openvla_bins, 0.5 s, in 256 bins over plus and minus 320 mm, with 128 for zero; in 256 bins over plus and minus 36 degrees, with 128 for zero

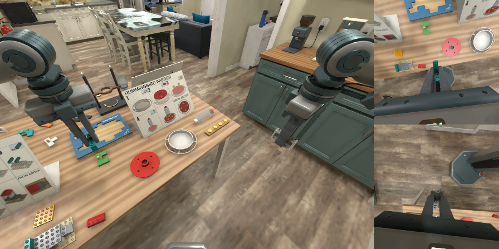R 299 48 464, 0 71 71, -81 41 -41, 15. L -302 48 463, 0 71 71, 81 -41 41, 15. Base. Head 0 45. Camera 710, 0 -71 -71

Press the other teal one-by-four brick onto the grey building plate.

128 128 128 128 128 128 0 128 128 128 128 128 128 1 86 178 128 128 128
